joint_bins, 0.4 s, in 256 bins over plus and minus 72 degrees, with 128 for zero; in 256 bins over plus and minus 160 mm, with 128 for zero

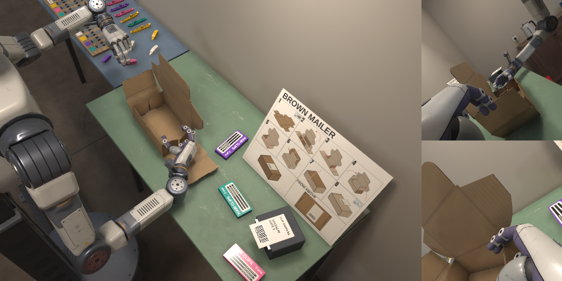R joints -9 12 -5 90 109 -40 -21, 479 -92 857, 15 98 -14, 99 -13 10, 62, tips 25 9 125, 24 85 125, 10 86 125, -10 40 65, -21 39 59. L joints 32 38 -16 65 110 -99 -91, 511 275 929, -5 -52 -85, 8 85 -53, 60, tips 15 -9 124, 23 -84 126, 6 -84 125, -10 -40 66, -21 -39 60. Torso joints 760. Base. Camera 59 -784 1927, 38 45 -81, 76 -65 0

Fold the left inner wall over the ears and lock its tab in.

128 128 128 128 128 128 128 165 128 128 128 128 128 128 128 128 128 128 128 128 128 128 128 127 127 128 125 128 128 125 134 128 122 128 128 133 128 128 135 128 128 128 128 128 128 128 128 128 128 128
